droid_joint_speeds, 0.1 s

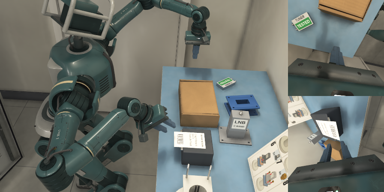R joints 139 87 -121 142 -99 61 -37, 397 -244 124, 65 30 -70, -74 0 -68, 30. L joints 126 35 -119 80 119 -89 -50, 517 223 142, 0 -1 -100, -100 -4 0, 0. Torso joints 244. Base. Camera 359 -1038 935, -5 76 -64, 100 7 1

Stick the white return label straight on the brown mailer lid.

[-0.09, 0.30, -0.04, 0.07, -0.16, -0.09, -0.22, 0.73, 0.01, -0.01, 0.00, 0.01, 0.00, 0.00, 0.01, 0.97, 0.000, 0.000, 0.000, 0.00]
